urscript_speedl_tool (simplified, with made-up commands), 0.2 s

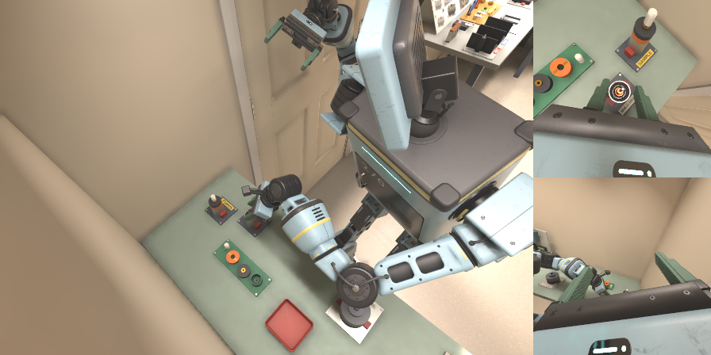R 15 478 742, -54 7 -84, -77 -44 46, 110. L -129 887 493, -59 80 12, 20 0 98, 44. Camera 1841, -7 82 57, 100 8 0

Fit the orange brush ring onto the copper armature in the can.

right: speedl(in_tool([0.000, 0.000, 0.000, 0.00, 0.00, 0.00]), a=5)
right: rq_move(0)
left: speedl(in_tool([0.107, -0.013, -0.140, 0.00, 0.00, 0.00]), a=5)
left: rq_move(137)
